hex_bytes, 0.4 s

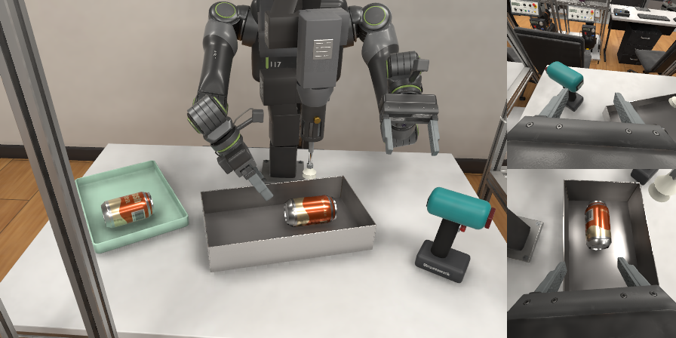R 12 550 817, 55 84 -1, 20 -13 -97, 90. L 319 431 769, -7 53 -85, -100 -1 8, 80. Camera 657, -1 53 85, 100 1 0

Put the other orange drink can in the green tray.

ADB8DEA3B8FF9649372E87FF7F9801800800800465
